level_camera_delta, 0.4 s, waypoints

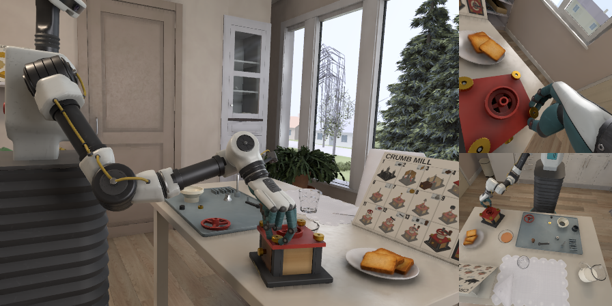R 121 281 718, 1 100 0, 72 0 -69, 20, tips 13 27 124, 25 62 125, 7 63 126, -10 43 56, -22 42 51. Base. Camera 1143, 0 12 99, 100 -3 0

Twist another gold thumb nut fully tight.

R500500499500416500515t502494500i500510500m500509500r500498508l500498506 B500500500
